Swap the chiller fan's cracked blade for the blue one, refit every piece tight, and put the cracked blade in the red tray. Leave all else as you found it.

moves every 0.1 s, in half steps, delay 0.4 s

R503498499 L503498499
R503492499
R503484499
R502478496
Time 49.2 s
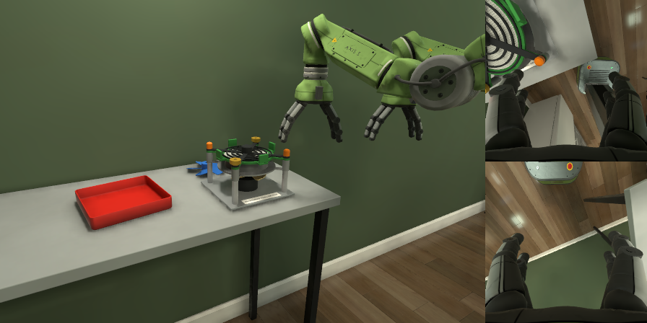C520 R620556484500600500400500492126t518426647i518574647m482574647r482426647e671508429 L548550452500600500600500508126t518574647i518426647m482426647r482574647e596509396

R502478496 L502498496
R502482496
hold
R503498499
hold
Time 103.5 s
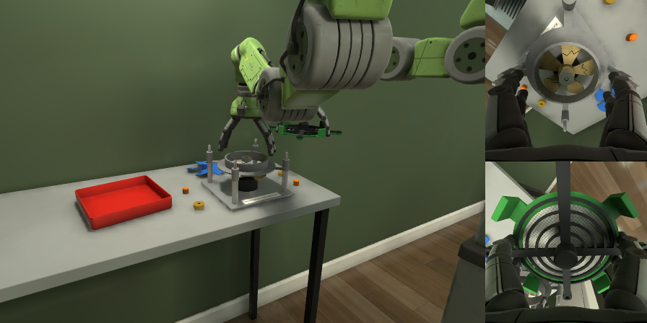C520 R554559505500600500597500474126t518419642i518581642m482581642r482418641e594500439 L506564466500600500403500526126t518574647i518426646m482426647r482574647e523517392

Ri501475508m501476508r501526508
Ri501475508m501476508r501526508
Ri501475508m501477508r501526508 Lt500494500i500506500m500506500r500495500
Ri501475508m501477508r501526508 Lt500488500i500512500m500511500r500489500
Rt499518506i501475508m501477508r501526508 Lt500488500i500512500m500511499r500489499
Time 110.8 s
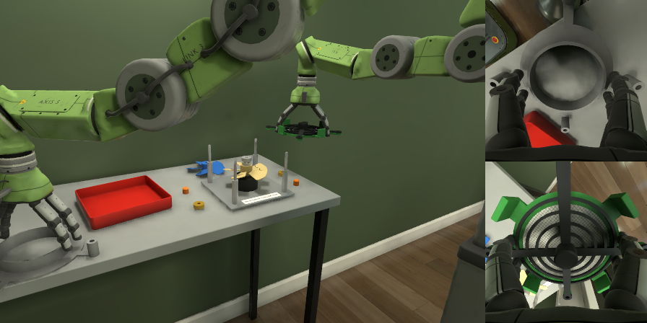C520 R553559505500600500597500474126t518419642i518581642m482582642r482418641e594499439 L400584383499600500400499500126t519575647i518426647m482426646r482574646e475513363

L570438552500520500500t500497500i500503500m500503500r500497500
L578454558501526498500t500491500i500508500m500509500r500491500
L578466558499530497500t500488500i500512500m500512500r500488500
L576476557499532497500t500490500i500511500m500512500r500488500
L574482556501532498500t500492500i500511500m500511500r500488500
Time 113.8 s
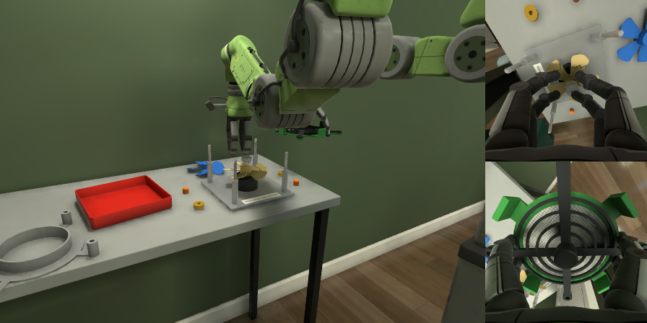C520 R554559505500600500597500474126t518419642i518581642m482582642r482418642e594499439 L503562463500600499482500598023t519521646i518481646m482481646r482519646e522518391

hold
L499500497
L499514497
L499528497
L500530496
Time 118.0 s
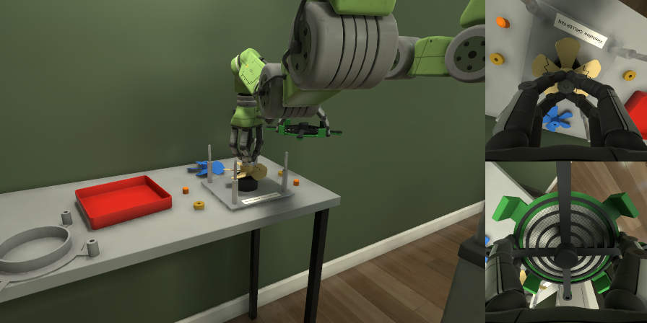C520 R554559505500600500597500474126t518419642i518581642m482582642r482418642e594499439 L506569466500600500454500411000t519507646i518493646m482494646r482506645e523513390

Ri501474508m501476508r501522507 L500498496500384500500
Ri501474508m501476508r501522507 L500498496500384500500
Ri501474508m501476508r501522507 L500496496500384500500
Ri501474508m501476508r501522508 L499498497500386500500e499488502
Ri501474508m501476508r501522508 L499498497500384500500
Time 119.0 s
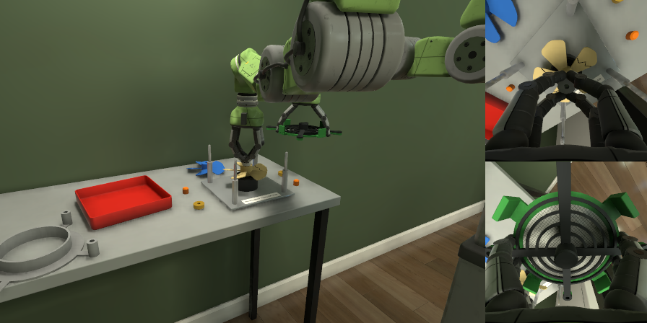C520 R554559505500600500597500474126t518419642i518581642m482582642r482418642e594499439 L506569466500600500600500499000t519507646i518493646m482494646r482506646e523505390

Ri502474508m502476508r501522507 L501496498500492500500t500508501i500490501m500489502r500510502
Rt499519506i502474508m501476508r501522507 L501498498500550500500t500507501i500491501m500490502r500509502
Ri501474508m501476508r501522507 L501500498500592500500i500497500m500496501r500505501
Ri501474508m501476508r501522507 L500500496500612500500t500501500m500499500r500501500
Ri501474508m501476508r501522507 L501498498500614500500t500499500i500501500m500501500
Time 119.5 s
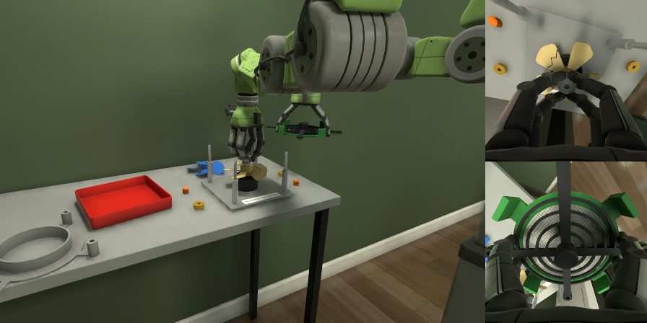C520 R554559505500600500597500474126t518419642i518581642m482582642r482419641e594499439 L506569465500600500572500569008t518513646i518488646m482489646r482511646e523503390

Ri501474508m501476508r501522507 L502498496500614500500
Ri501474508m501476508r501522507 L501498498500614500500r500499500
Ri501474508m501476508r501522507 L500500496500614500500
Ri501474508m501476508r501522507 L501498498500614500500
Ri501474508m501476508r501522507 L501498498501614498500
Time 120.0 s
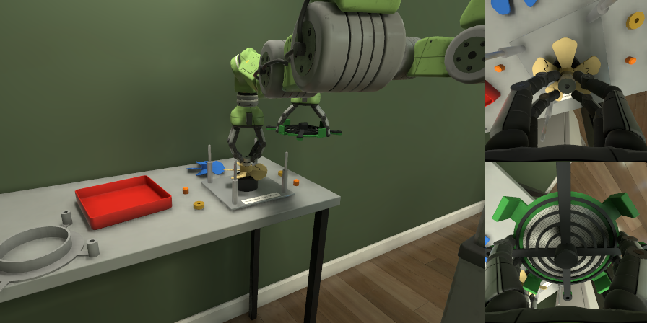C520 R554559505500600500597500474126t518419642i518581642m482582642r482419641e594499439 L506569466500600500600500493018t519517647i518483646m482483647r482517647e523506390

Ri501474508m501476508r501522507 L501498498501614498500
Ri501474508m501476508r501522507 L499500497500614500500
L499500497500614500500
L501498498500614500500
L502498496500614500500
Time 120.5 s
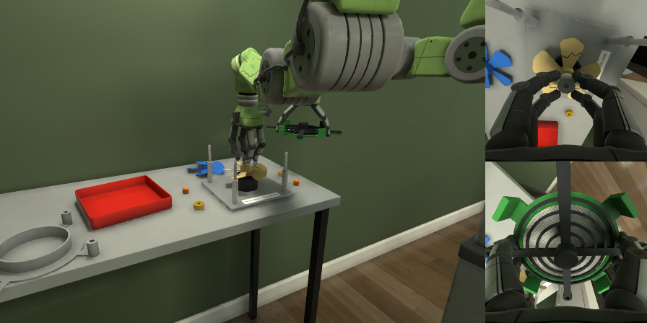C520 R554559505500600500597500474126t518419642i518581642m482582642r482419641e594499439 L506569466500600500547500412017t519516647i518484647m482484647r482516647e523509390

L502498496500614500500
L501498498500614500500
L499498497500614500500
L501500498500614500500
L501498498500612500500
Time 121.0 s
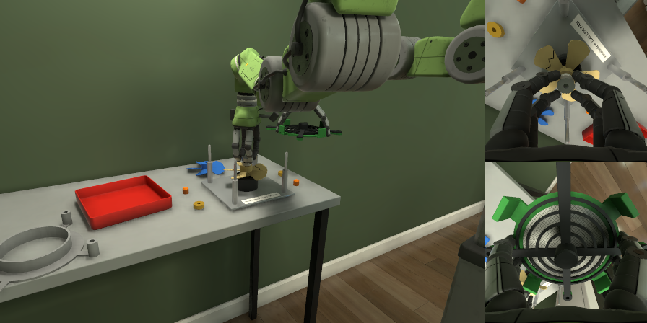C520 R554559505500600500597500474126t518419642i518581642m482582642r482419641e594499439 L506569465500600500451500413017t519516647i518484647m482484647r482516647e523512390

L501498498500612500500
L500498496500614500500
L500498496500614500500
L501498498500614500500
L501500498500612500500t500496500i500504500m500505500r500495500
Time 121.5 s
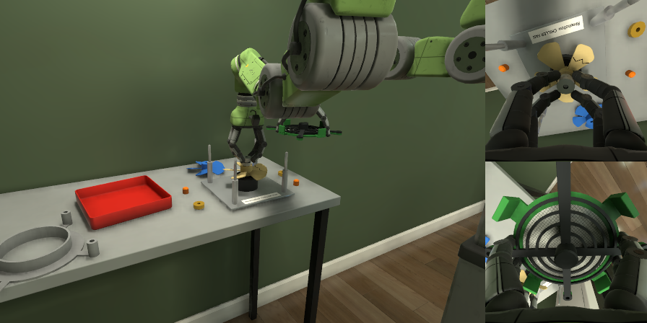C520 R554559505500600500597500474126t518419642i518581642m482582642r482419641e594499439 L506569466500600500400500495017t519516647i518484647m482484647r482516647e523515391

L501500498500614500500t500495500i500505500m500506500r500494500
L501498498500602500500t500494500i500505500
L501498498500560500500t500494500i500505500m500506500r500494500
L500498496500522500500t500495500i500505500m500501500r500499500
Lt500494500i500501500r500499499
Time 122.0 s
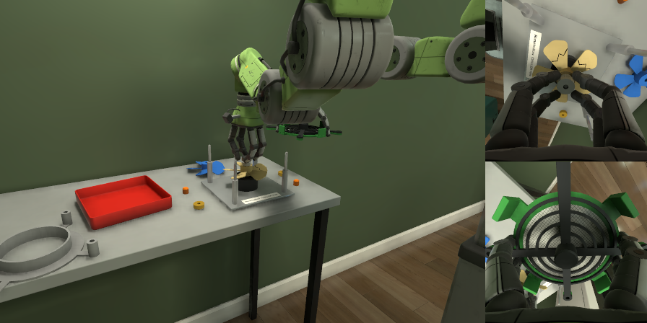C520 R554559505500600500597500474126t518419642i518581642m482582642r482419641e594499439 L506569466500600500443500582014t519515647i518485647m482485647r482515647e523517391

Lt500497498i500504498m500505498r500494497
L499498497500486500500t500495497i500509496m500510496r500487495
L500498496500446500500t500492495i500513494m500515493r500483493
L500498496502406501500
L499496497502388501500m500514494
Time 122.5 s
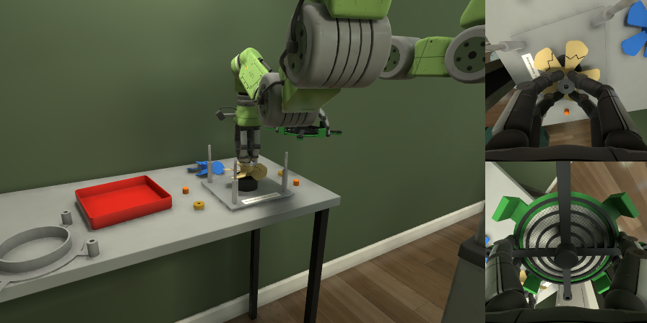C520 R554559505500600500597500474126t518419642i518581642m482582642r482419641e594499439 L506569466500600500477500597003t519508648i518489647m482489647r482512647e523518391

L499496497500384500500r500489495
L499496497500386500500
L499496497500386500500
L499496497500384500500
Rt500519506 L499496497502386501500
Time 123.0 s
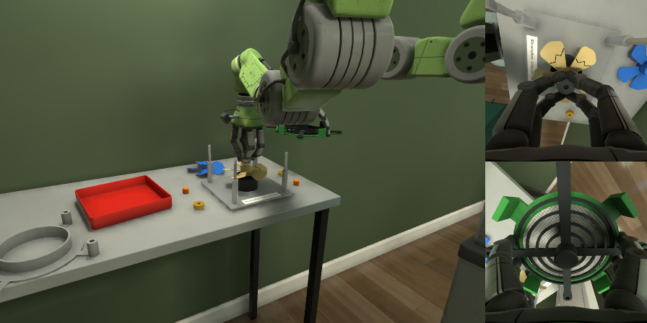C520 R554559505500600500597500474126t518419642i518581642m482582642r482419641e594499439 L506569466500600500423500564000t519506646i518493645m482492646r482507646e523516391

L499496497502386501500
L499496497500386500500e499490502
L499496497500384500500i500510495r500488494
L499496497500384500500
L499496497500386500500
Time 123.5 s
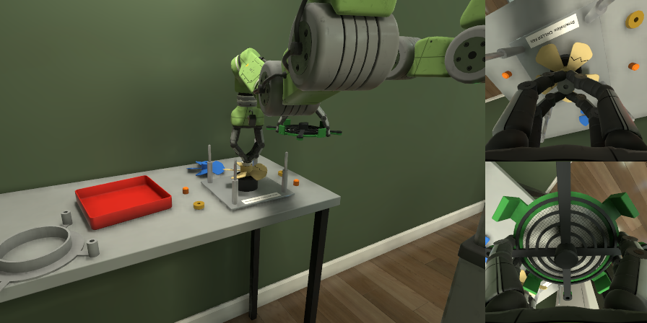C520 R554559505500600500597500474126t518419642i518581642m482582642r482419641e594499439 L506569466500600500405500468000t519506646i518493645m482493646r482507646e524512390

L500496496500386500500
L500496496502386501500
L500496496502386501500
L500496496500386500500
L499496497500384500500e498486504
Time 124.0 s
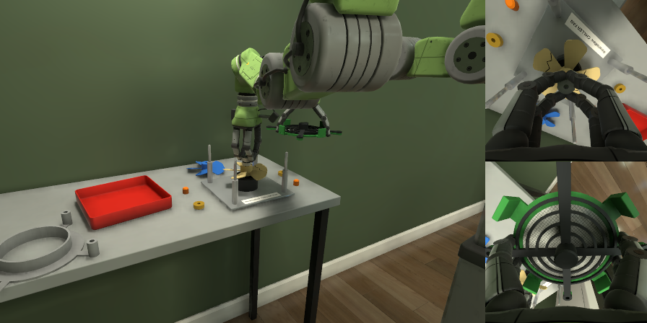C520 R554559505500600500597500474126t518419642i518581642m482582642r482419641e594499439 L506569466500600499477499403000t519506646i518493645m482493646r482506646e523508390

L499496497500386500500
L500496496502386501500
L500496496502386501500
L500496496500386500500
L499496497500386500500
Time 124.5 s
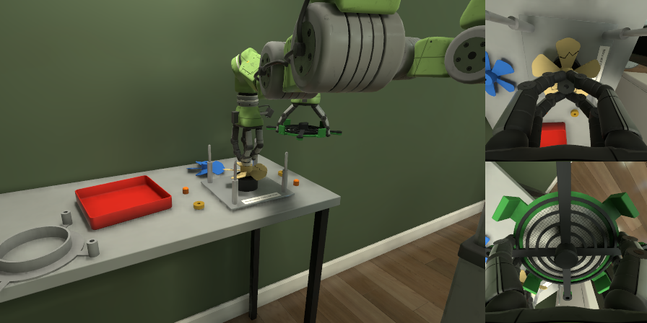C520 R554559505500600500597500474126t518419642i518581642m482582642r482419641e594499439 L506569466500600499571500429000t519506646i518493645m482493646r482506646e523505390

L499496497500384500500i500509496m500511495r500489495e498488504
L500496496502384501500t499498498i500504498m500505497r500495497
L499496497502398501500t499505500i500496501m500496500r500504500
L499496497500440500500t499509501i500491502m500491501r500509501
L501496498500492500500t499509501i500490502m500490501r500509501
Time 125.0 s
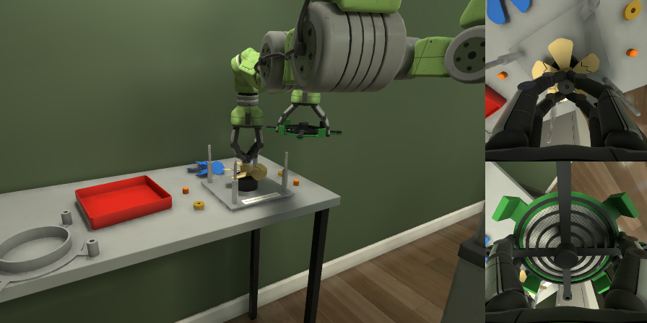C520 R554559505500600500597500474126t518419642i518581642m482582642r482419641e594499439 L506569466500600500598500522000t519506646i518493645m482493646r482506646e523500390

L501498498500550500500t499508501i500490502m500491501r500509501
L501500498500590500500t500503500i500496500m500496500
L501500498500608500500t500499500i500499500m500499500r500502500
L502498496500612500500m500501500r500499500
L502498496500612500500i500501500
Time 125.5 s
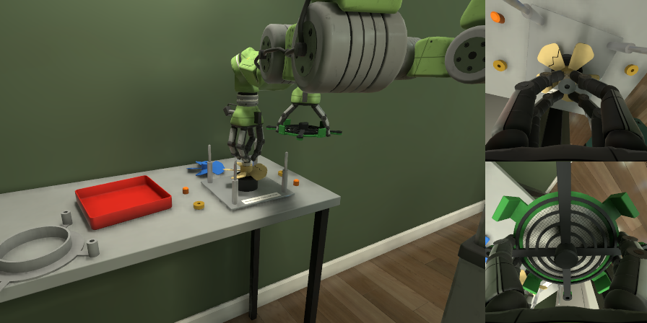C520 R554559505500600500597500474126t518419642i518581642m482582642r482419641e594499439 L506569466500600500575500567014t518516647i518486647m482485647r482514646e523499390

L502498496500612500500
L501500498500610500500r500499500
L499500497500612500500
L499498497500612500500
L499498497500612500500
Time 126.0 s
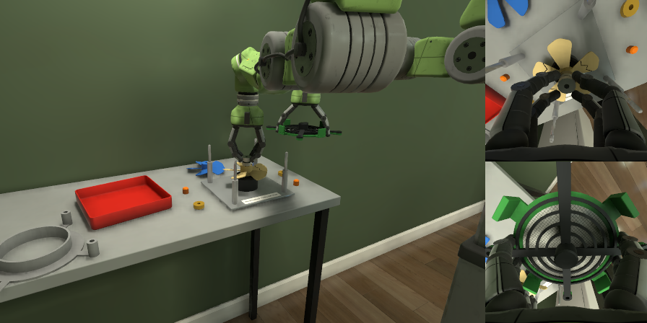C520 R554559505500600500597500474126t518419642i518581642m482582642r482419641e594499439 L506569465500600500598500478016t518516647i518484647m482484647r482517647e524502390

L501498498500610500500
L502500496500610500500
L502498496500610500500
L500498496500612500500
L501498498500612500500
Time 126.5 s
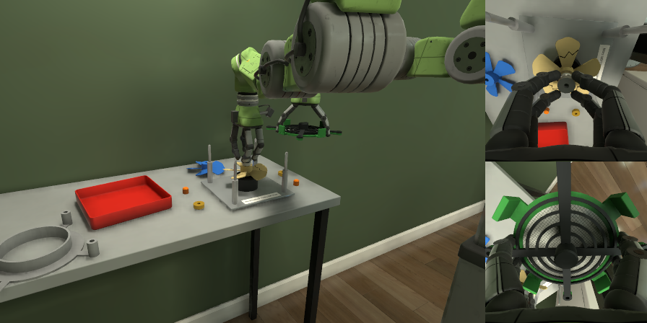C520 R554559505500600500597500474126t518419642i518581642m482582642r482419641e594499439 L506569466500600500535500406016t518516647i518484647m482484647r482516647e523506390

L501500498500612500500
L501500498500610500500
L499498497500610500500
L501498498500610500500
L501498498500612500500
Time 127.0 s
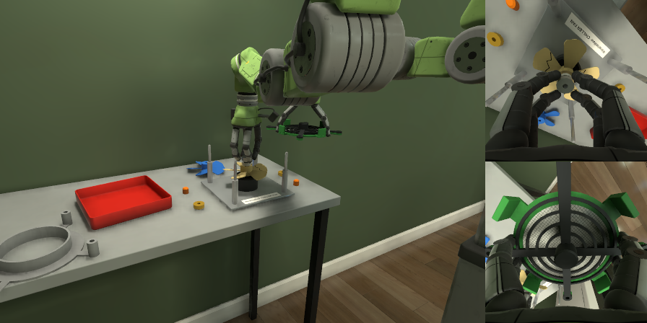C520 R554559505500600500597500474126t518419642i518581642m482582642r482419641e594499439 L506569465500600500441500419016t518516647i518484647m482484647r482516647e523509390

L501498498500612500500
L499498497500610500500
L500498496500612500500
L502500496500612500500t500496500i500504500m500504500r500496500
L501498498502610501500t500495500i500505500m500505500r500495500
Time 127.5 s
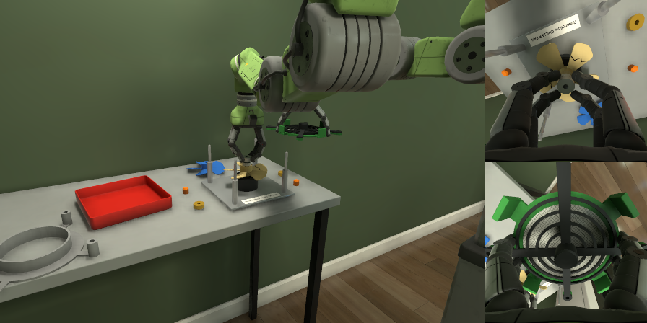C520 R554559505500600500597500474126t518419642i518581642m482582642r482419641e594499439 L506569466500600500400500504016t518516647i518484647m482484647r482516647e523512390

L501498498502598501500t500495500i500505500m500505500r500495500
L501498498500560500500t500495500i500505500m500501500r500495500
Lt501500500i500505500r500495500
Lt500501500i500505500r500499500
Lt500497499i500504498m500506498r500496498
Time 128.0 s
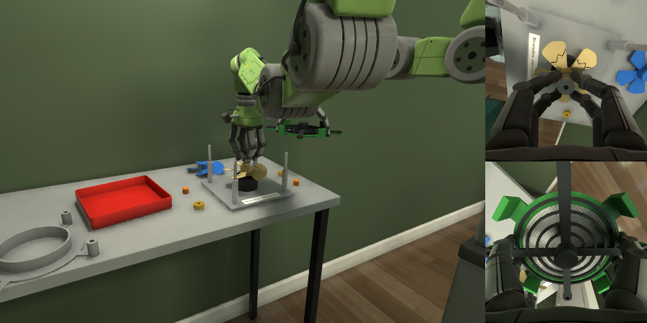C520 R554559505500600500597500474126t518419642i518581642m482582642r482419641e594499439 L506569466500600500447500585009t518512647i518487647m482487647r482513647e523515390

Lt500493498i500508496m500510496r500491496
Lt500492497i500509495m500511496r500490495e499518502
Le499518502
L501498498r500491496
hold
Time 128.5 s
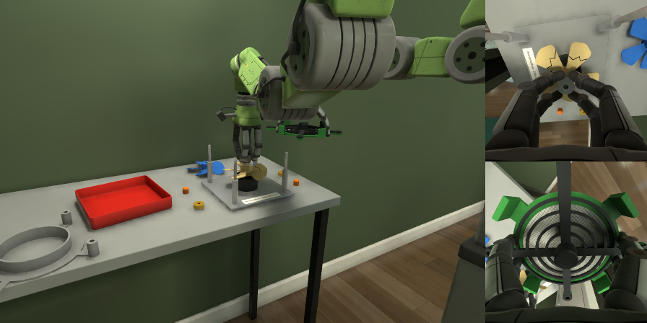C520 R554559505500600500597500474126t518419642i518581642m482582642r482419641e594499439 L506569466500600500463500593003t519510647i518491647m482488647r482511647e523515391

hold
L501498498502456501500
L501498498502412501500
L501498498500390500500
L502496496500390500500t499495498i500509496m500510496r500491496e499490502
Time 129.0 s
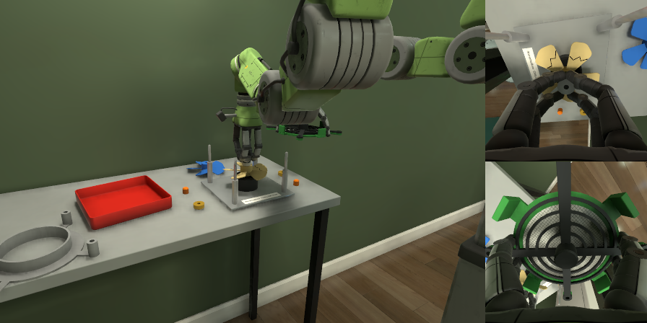C520 R554559505500600500597500474126t518419642i518581642m482582642r482419641e594499439 L506569466500600500463500593000t519506645i518492646m482490646r482510646e523517391

L502496496500390500500t499494497i500510495m500511495r500490495
L499498497500388500500t499493497i500511495m500511495r500489495
L499496497500388500500
L502496496500388500500
L501496498500388500500
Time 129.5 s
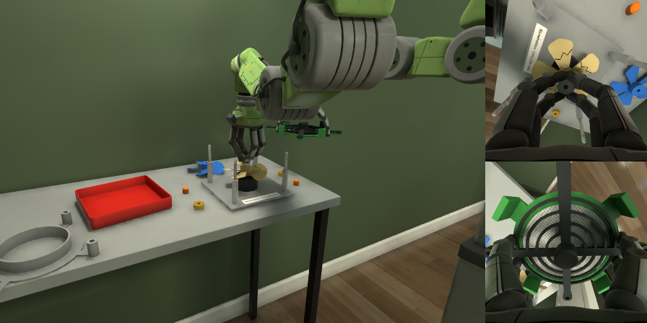C520 R554559505500600500597500474126t518419642i518581642m482582642r482419641e594499439 L506569466500600500408500540000t519506645i518493645m482492646r482507645e524515390

L501496498500388500500e499490502
L501496498500390500500
L501496498502388501500
L499496497502388501500
L499496497500388500500
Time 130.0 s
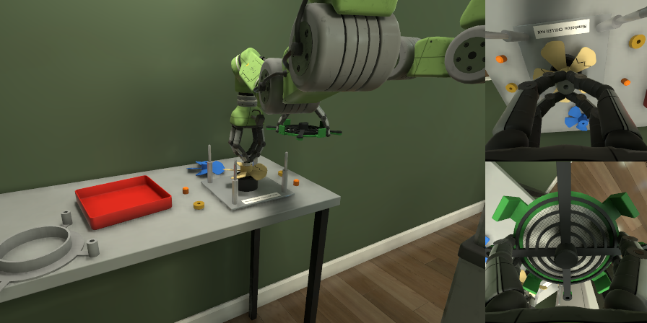C520 R554559505500600500597500474126t518419642i518581642m482582642r482419641e594499439 L506569466500600499417500445000t519506645i518494645m482493645r482507645e523511390

L499496497500388500500
L499496497500388500500
L499496497502390501500e499488502
L499496497502388501500
L500496496500388500500
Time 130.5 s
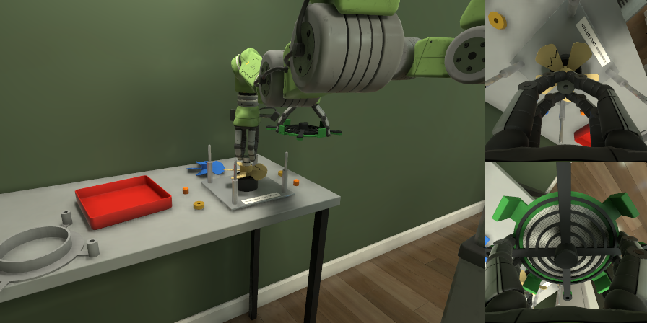C520 R554559505500600500597500474126t518419642i518581642m482582642r482419641e594499439 L506569466500600499500499400000t519506645i518494645m482493645r482506645e523507390

L500496496500388500500
Ri501474508m501475508r501522507 L499496497500390500500
L500496496500390500500e499490502
L500496496500388500500
L500496496500388500500
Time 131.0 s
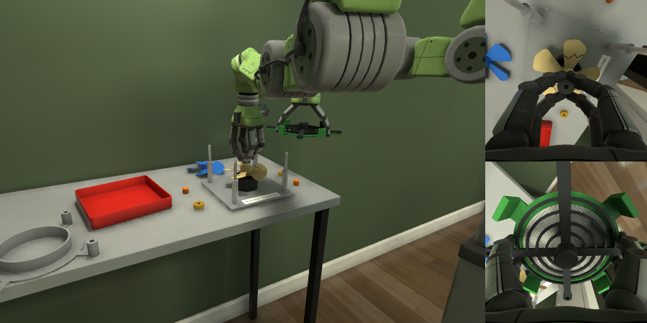C520 R554559505500600500597500474126t518419642i518581642m482582642r482419641e594499439 L506569466500600500584500445000t519506645i518494645m482493645r482507645e523503390

L500496496499388502500t500497498i500506497m500506497r500494497
L500496496499396502500t500504500i500497500m500498500r500503500
L502496496500432500500t500509501i500491501m500492501r500509501
L502498496500480500500t499509501i500490501m500491501r500509501
L501498498500540500500t499509501i500490501m500491501r500509501
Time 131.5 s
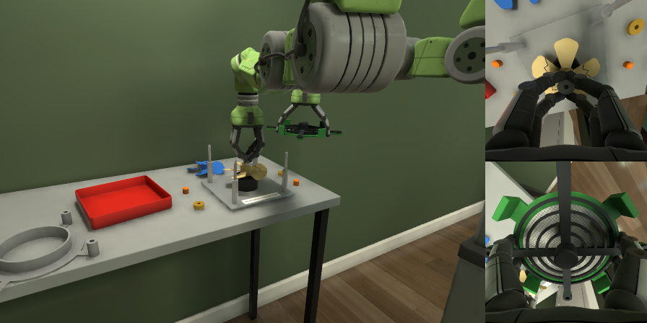C520 R554559505500600500597500474126t518419642i518581642m482582642r482419641e594499439 L506569466500600500592500539000t519506645i518494645m482493645r482507645e523500390

L501500498500586500500t500503501i500494501m500495501r500504501
L501498498500610500500i500498500m500499500r500501500
L500500496500616500500t500499500i500501500
L500500496500616500500m500501500r500499500
L501498498501616498500
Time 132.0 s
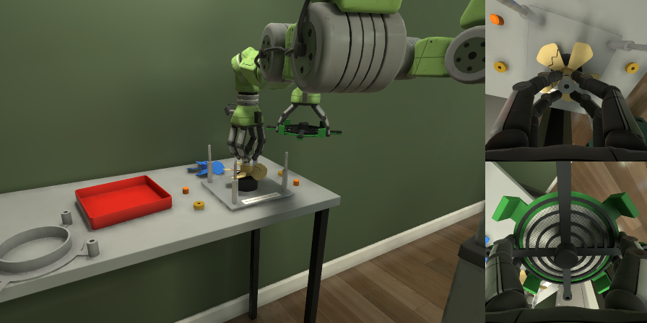C520 R554559505500600500597500474126t518419642i518581642m482582642r482419641e594499439 L506568466500600500582500557017t518517646i518484646m482484646r482516646e523499390

L501498498501616498500
Rt499519506i501474508m501475508r501522507 L501498498500614500500
Ri501474508m501475508r501522507 L500500496500616500500
Ri501474508m501475508r501522507 L501498498500616500500
Ri501474508m501475508r501522507 L499498497500616500500
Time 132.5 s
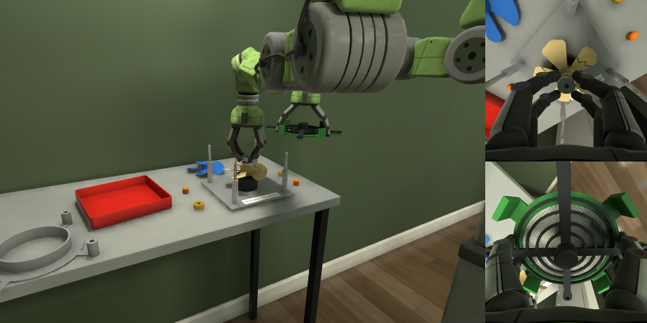C520 R554559505500600500597500474126t518419642i518581642m482582642r482419641e594499439 L506569466500600500592500460016t518516647i518484646m482484647r482516647e523503390

Ri501474508m501475508r501522507 L501498498500616500500
Ri501474508m501475508r501522507 L501498498500616500500
Ri501474508m501475508r501522507 L502500496500614500500
Ri501474508m501475508r501522507 L502498496500614500500
Ri501474508m501475508r501522507 L499498497500616500500
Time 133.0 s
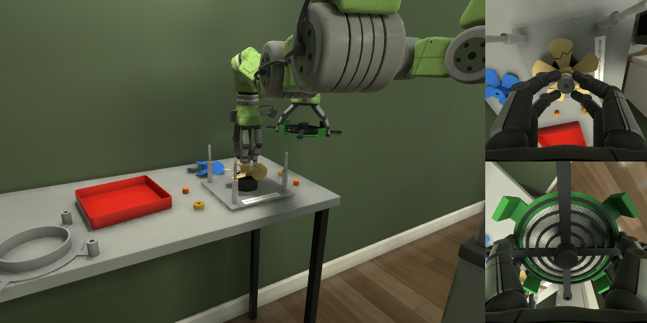C520 R554559505500600500597500474126t518419642i518581642m482582642r482419641e594499439 L506569466500600500513500401016t518516647i518484646m482484647r482516647e523506390

Ri501474508m501475508r501522507 L501498498500616500500
Ri501474508m501475508r501522507 L499498497500616500500
Ri501474508m501475508r501522507 L501500498500616500500
Ri501474508m501475508r501522507 L501500498500614500500
Ri501474508m501475508r501522507 L502498496500614500500
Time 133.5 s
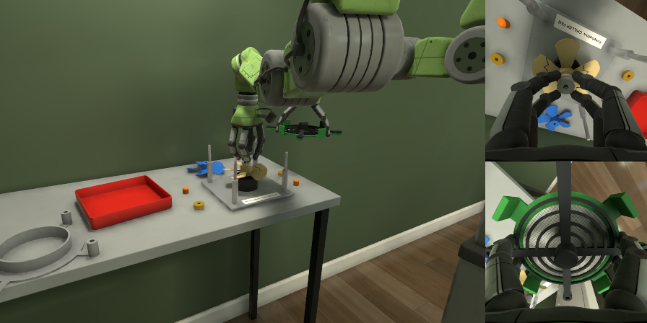C520 R554559505500600500597500474126t518419642i518581642m482582642r482419641e594499439 L506568466500600500422500437016t518516647i518484646m482484647r482516647e523510390

Ri501474508m501475508r501522507 L501498498500616500500t500497500i500502500m500503500r500497500
Ri501474508m501475508r501522507 L499498497500616500500t500495500i500504500m500505500r500495500
Ri501474508m501475508r501522507 L501498498500608500500t500495500
Ri501474508m501475508r501522507 L500498496500570500500t500495500i500504500m500505500r500495500
Ri501474508m501475508r501522507 Lt500495500i500504500m500505500r500495500
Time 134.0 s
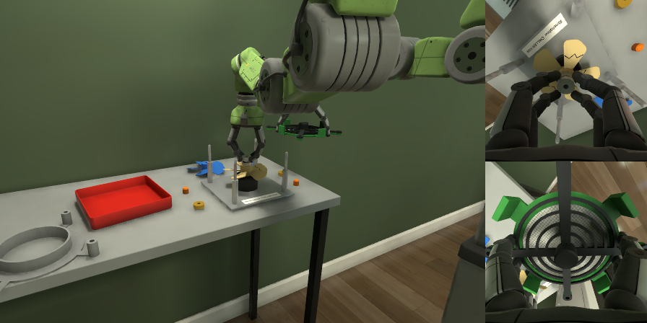C520 R554559505500600500597500474126t518419642i518581642m482582642r482419641e594499439 L506569466500600500406500533016t518516647i518484646m482484647r482516647e523513390

Ri501474508m501475508r501522507 Lt500495500i500504500m500505500r500495500
Ri501474508m501475508r501522507 L502500496500500500500t500494500i500504501m500506500r500499500
Ri501474508m501475508r501522507 Lt500498499i500501500m500503499r500498499
Ri501474508m501475508r501522507 L499500497500494500500t500495497i500505497m500507496r500493496
Ri501474508m501475508r501522507 L499500497500456500500t500492496i500510495m500512494r500487495
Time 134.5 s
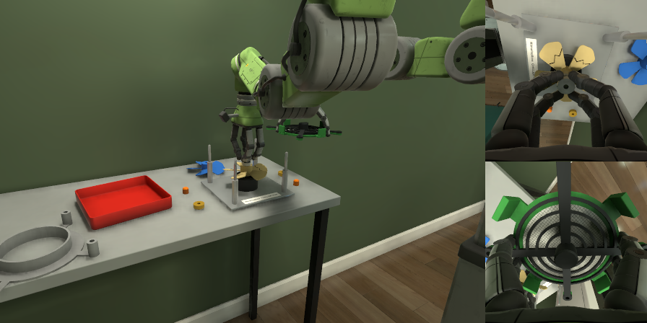C520 R554559505500600500597500474126t518419642i518581642m482582642r482419641e594499439 L506568466500600500443500582005t518510647i518489646m482489647r482510647e523514391

Ri501474508m501475508r501522507 L499498497500416500500t500490495i500512494m500514493r500485493
Ri501474508m501475508r501522507 L499498497500394500500m500513494
Ri501474508m501475508r501522507 L500496496502390501500m500513494
Ri501474508m501475508r501522507 L502496496502390501500i500510496r500488495
Ri501474508m501475508r501522507 L502496496500390500500m500512495
